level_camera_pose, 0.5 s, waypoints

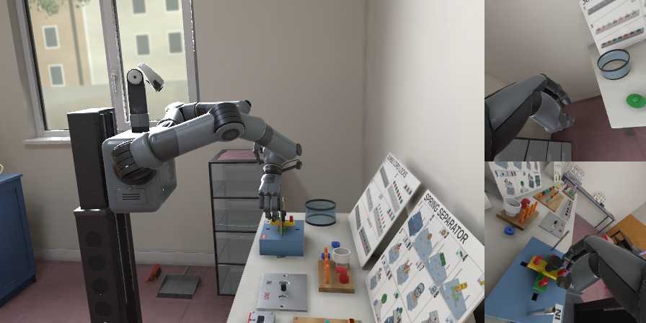R 85 466 1257, 0 100 -7, -32 -6 -95, 21, tips 16 28 123, 25 65 124, 6 66 124, -13 40 66. L 76 360 1622, 0 100 1, -98 0 -22, 21, tips 17 -28 123, 25 -66 125, 6 -66 125, -13 -40 67. Base. Camera 573, -1 22 98, 100 5 0
R521616564500600493468494405021t500500500i500500500m500500500r500500500 L519590655500600501402500478021t500500500i500500500m500500500r500500500 B500500500

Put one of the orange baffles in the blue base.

R521603564500600494468494405021m500501500 Li500499500m500499500
